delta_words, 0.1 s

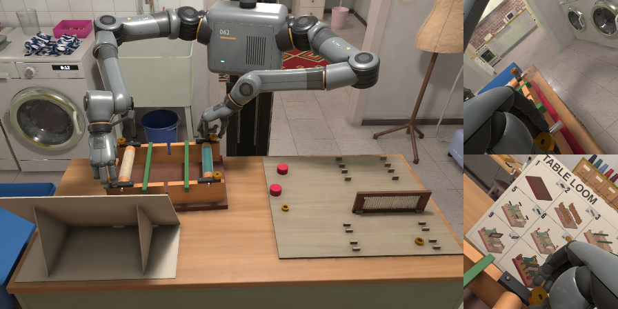R -342 711 833, 0 100 -4, 16 -4 -99, 26, tips 17 25 124, 25 68 125, 6 68 125, -13 40 67. L -55 708 1069, -4 100 0, 100 4 0, 26, tips 17 -25 124, 25 -68 125, 6 -68 124, -13 -40 66. Base. Camera 839, 1 60 80, 100 -1 0

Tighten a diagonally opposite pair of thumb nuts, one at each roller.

R near 1 cw 8 close 7t500503500i500497500m500497500r500500500 L up 1 away 1 cw 9 close 7t500496500i499504500m500504500r500500500 B500500500
